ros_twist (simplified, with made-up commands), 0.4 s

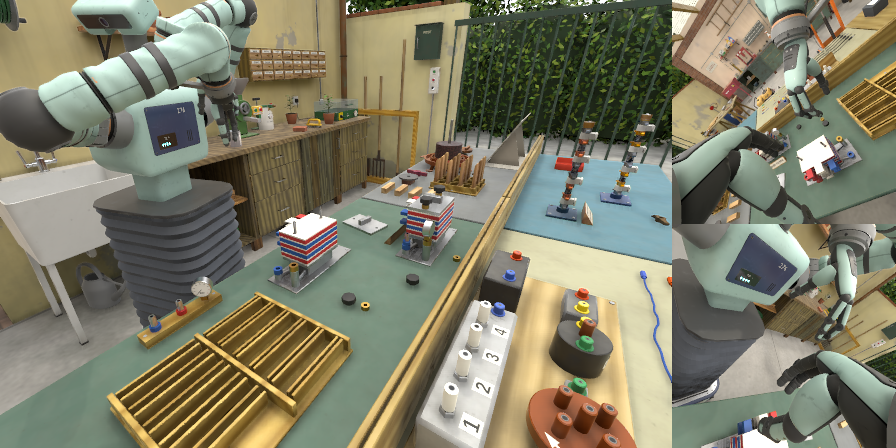R 384 -152 405, 0 -1 -100, -43 90 -1, 40, tips 12 13 105, 18 65 105, 3 66 105. L 283 -47 452, -1 2 -100, -100 -3 1, 81, tips 13 10 103, 18 -89 104, 3 -90 105. Base. Camera 861 -766 537, -30 85 -44, 95 32 -3

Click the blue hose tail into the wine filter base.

right_twist: {linear: {x: 0.000, y: 0.000, z: 0.000}, angular: {x: 0.00, y: 0.00, z: 0.00}}
right_gripper: {position: 0.040}
right_thumb: {thumb_x: 0.000, thumb_y: 0.000, thumb_z: 0.000}
right_index: {index_x: 0.000, index_y: 0.000, index_z: 0.000}
right_middle: {middle_x: 0.000, middle_y: 0.000, middle_z: 0.000}
left_twist: {linear: {x: 0.000, y: 0.000, z: 0.000}, angular: {x: 0.00, y: 0.00, z: 0.00}}
left_gripper: {position: 0.081}
left_thumb: {thumb_x: 0.000, thumb_y: 0.000, thumb_z: 0.000}
left_index: {index_x: 0.000, index_y: 0.000, index_z: 0.000}
left_middle: {middle_x: 0.000, middle_y: 0.000, middle_z: 0.000}
cmd_vel: {linear: {x: 0.050, y: 0.131}, angular: {z: -0.646}}
